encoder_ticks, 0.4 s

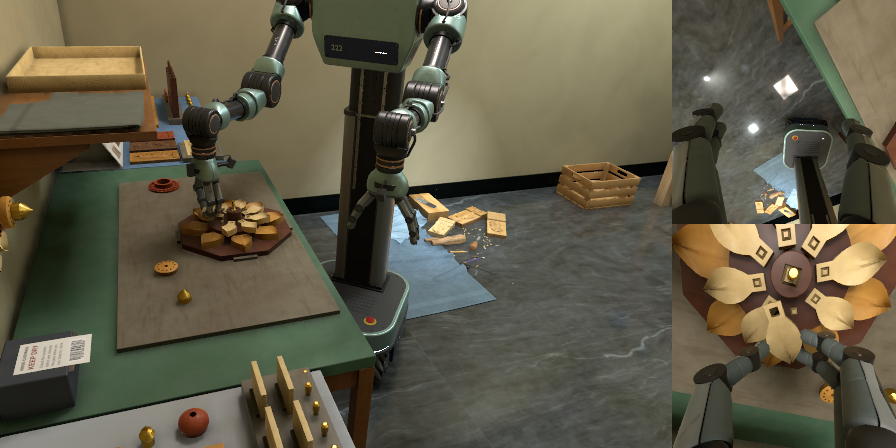R joints 42 0 52 0 -94 -58, 625 -239 96, -1 -1 -100, 54 84 -1, 29, tips 0 -23 145, 12 25 147, -12 20 145. L joints 50 0 48 0 -98 90, 656 237 160, 0 0 -100, 0 -100 0, 126, tips 0 75 145, 12 -74 147, -12 -74 147. Torso joints 773. Base. Camera 1687 456 720, -84 -27 -47, -33 94 5
2522,2048,2640,2043,979,1393,29,0,-23,145,12,25,147,-12,20,145,2621,2047,2594,2046,930,3073,126,0,75,145,12,-74,147,-12,-74,147,773,0,0,2048

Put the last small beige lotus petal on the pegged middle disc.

2556,2034,2552,2033,1041,1502,14,0,-15,143,12,14,144,-12,16,144,2621,2047,2595,2047,929,3073,126,0,75,145,12,-74,147,-12,-74,147,773,0,0,2048
